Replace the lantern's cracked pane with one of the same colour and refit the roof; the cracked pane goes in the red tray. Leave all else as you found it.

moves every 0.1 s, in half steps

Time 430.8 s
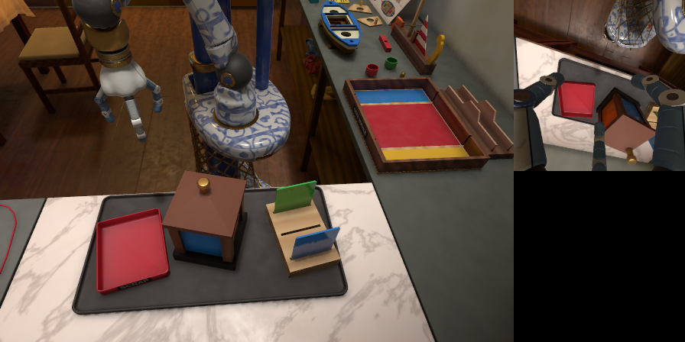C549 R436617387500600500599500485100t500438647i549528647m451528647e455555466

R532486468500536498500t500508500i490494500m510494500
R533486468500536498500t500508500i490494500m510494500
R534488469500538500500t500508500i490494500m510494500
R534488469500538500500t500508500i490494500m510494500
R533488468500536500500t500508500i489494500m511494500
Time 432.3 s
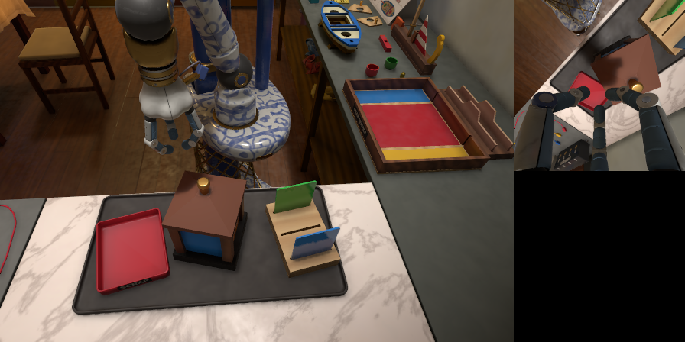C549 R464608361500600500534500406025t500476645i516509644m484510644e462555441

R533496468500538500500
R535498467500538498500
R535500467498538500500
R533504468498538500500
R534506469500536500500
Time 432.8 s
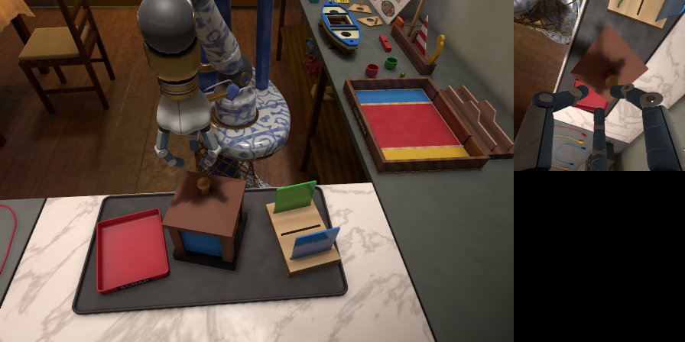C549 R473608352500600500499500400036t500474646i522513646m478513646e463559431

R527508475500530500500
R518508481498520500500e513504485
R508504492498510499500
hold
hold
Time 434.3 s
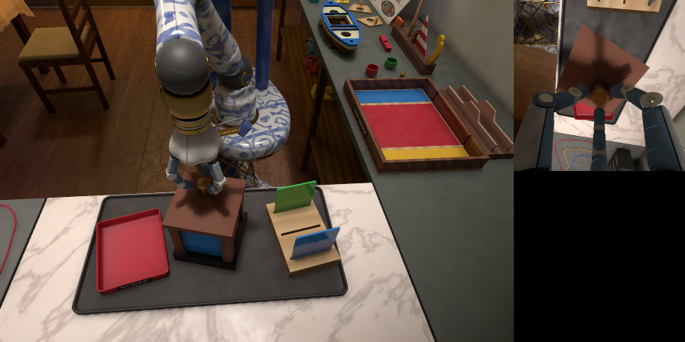C549 R476622348500600500481500402036t500474646i522513646m478513646e463561428

R502524500
R502512501
hold
R500500500
hold
Rt500502500i499499500m502499500
Rt500504500i497498500m504498500
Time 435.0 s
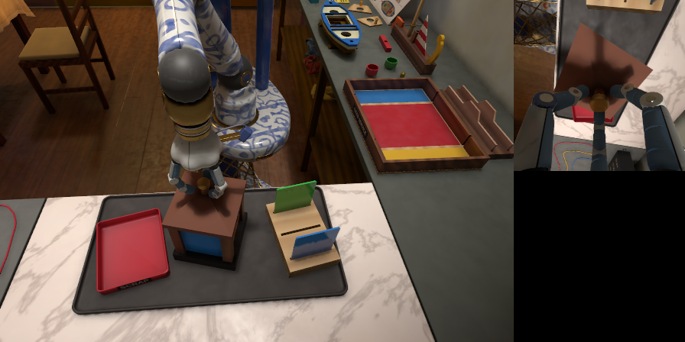C549 R476624348500600500481500402035t500475646i522513646m478513646e462561428

Rt500504500
Rt500504500i497498500m504498500
Rt500504500i497498500m504498500
Rt500504500i497498500m504498500
Rt500504500i497498500m504498500
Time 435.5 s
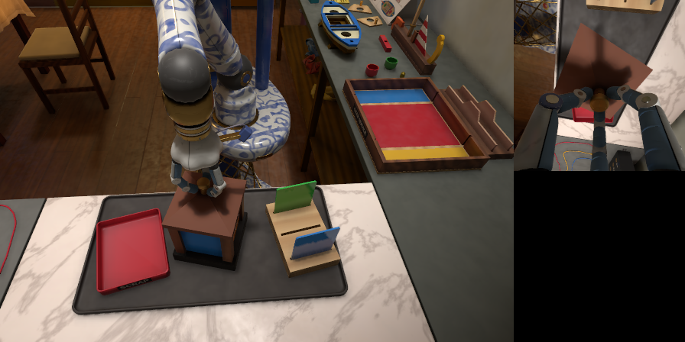C549 R476624348500600500481500402023t500481646i518510646m484510646e462561428

Rt500504500i497498500m504497500
Rt500499500i496498500m504497500
Rt500499500m500499500
Rt500504499i497498499m504498498
Rt500511496i489494494m512493493
Rt500516493i483491490m518490489
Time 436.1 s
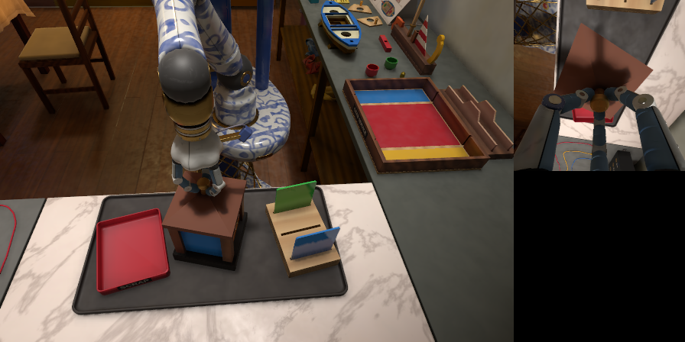C549 R476624348500600500482500402016t500484646i514508646m487508646e462561428

hold
R500496500
R500486500i484490490m517490490
R500474500
R502460501m517489489e513494501
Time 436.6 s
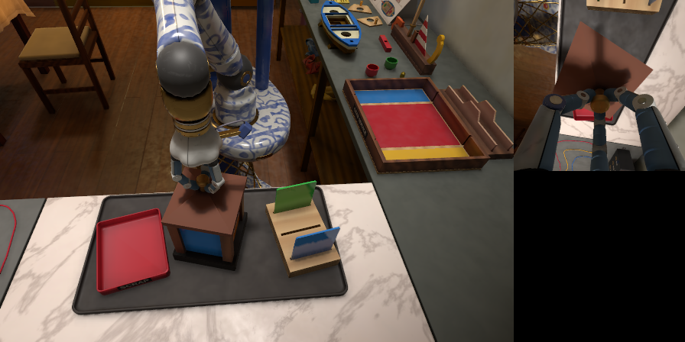C549 R476621348500600500481500402014t500485646i514508645m488507646e462561428

R509448504t500513494i483490490m518489489
R537448510500498502500t500513493i482490489m518489488
R568458517500494500500
R591470522500494500500
R598478524500494500500
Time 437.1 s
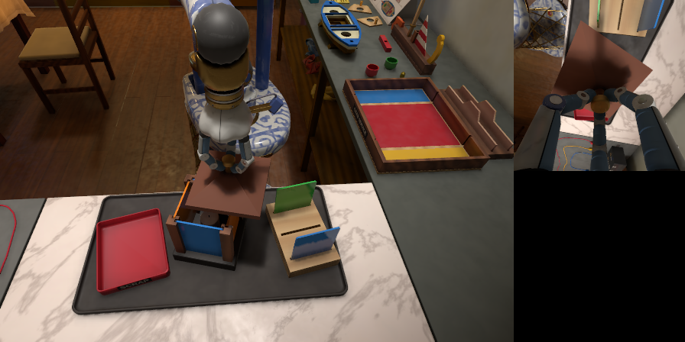C549 R492610351499600500485500401013t500486645i513508645m488507646e469558429

R598486524502494500500e535492500
R601490526502494500500e536494498
R602494525500494500500e534498494
R602498525500494498500e531502491
R598504524500494498500e530504487
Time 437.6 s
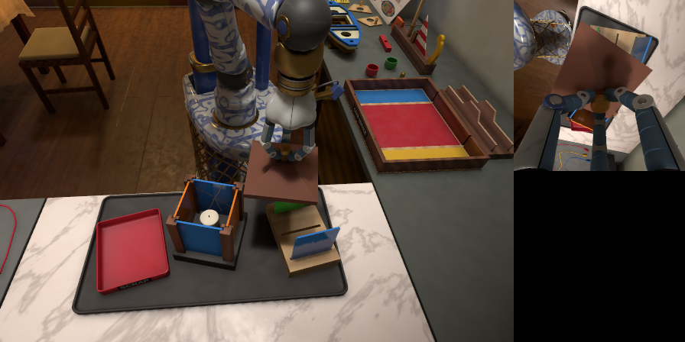C549 R520609358499600500491500400013t500486645i513508645m488507646e478557428

R600510524500492498500e531506483
R598514524500492500500e532508478
R599518526502494500500e535510475
R596526525501494498500e534514471
R592534524500494498500m519490488e528524463
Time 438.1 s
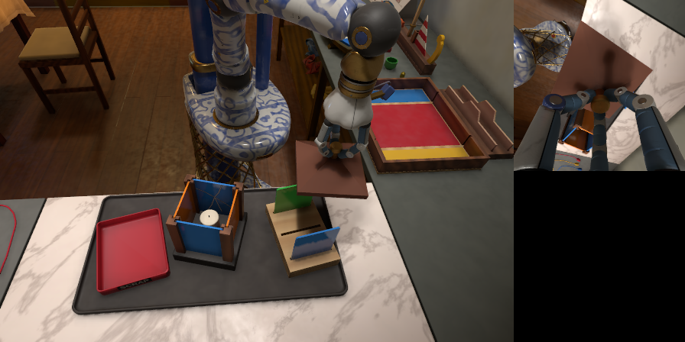C549 R546615365499600500497500400013t500486645i513508645m488507646e487560421

R589542522500494498500
R585550521500494498500
R579562521500494498500e532532460
R570572519500494498500e527536459
R557580514500492498500e527532465
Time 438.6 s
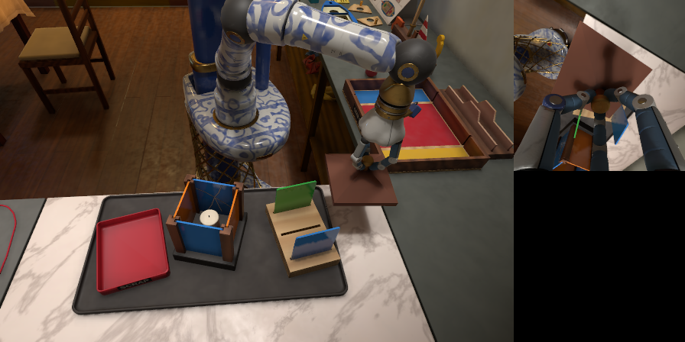C549 R568632370499600500503500400013t500486645i513508645m488508646e496569410

R546586512500492498500e520534464
R530590507500494498500e509540461
R517590504500494498500
R509578504
R505560503500498500500
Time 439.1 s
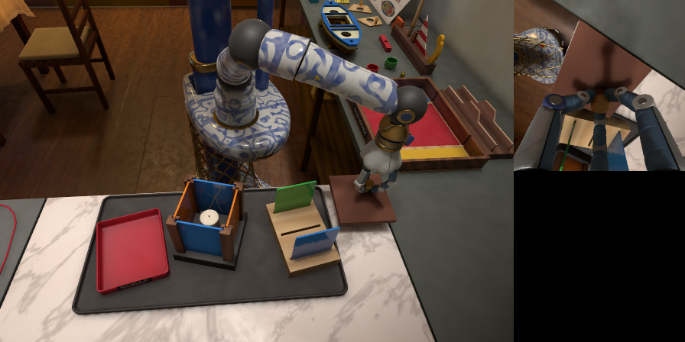C549 R574654371499600500508500400013t500486645i513508645m488508646e500578401

R502548500
R500540500
R498524500500500498500
R498514500
R500506500i482491489m519490488
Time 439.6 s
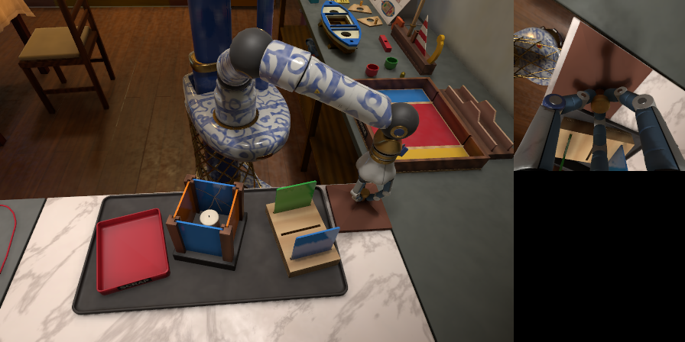C549 R575664371500600500508500400013t500486645i513508645m488508645e501581399

hold
hold
hold
R498500500t500506497i490495495m510495495
Rt500499500i499500500m501500500
Ri501500500m499500500
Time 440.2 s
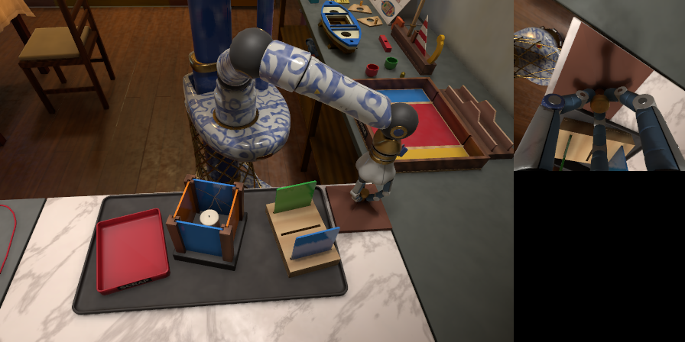C549 R575664372500600500508500400016t500484646i514509646m487508646e501581399

Rt500499500i501501500m499501500
Rt500499499i501501499m499501499
Rt500498499i502502499m498501499
Rt500492500i507504500m492505500
Rt500491501i509505501m490505501
Rt500493501i506503501m492504501
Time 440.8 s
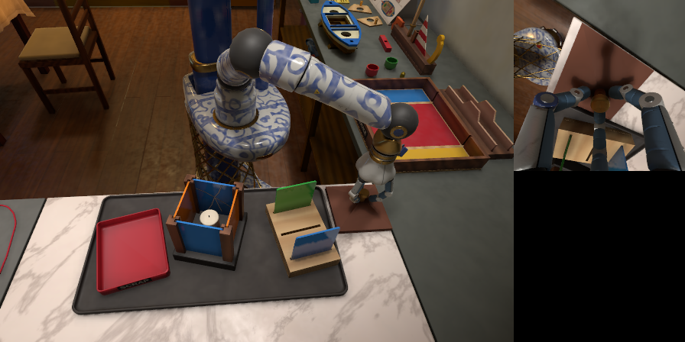C549 R575664372500600500508500400034t500475646i522513646m479513646e501581399

Ri502501501m497501501
R500494500
R500482500
R500464500
R500444500
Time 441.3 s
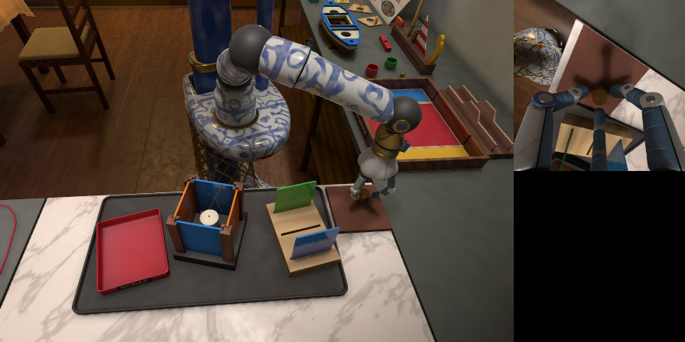C549 R575658372500600500508500400036t500474646i523513646m478513647e500580400

R483434498500502500500
R454432494500504500500
R428436490500506500500
R415444489500508502500
R409454488500508502500
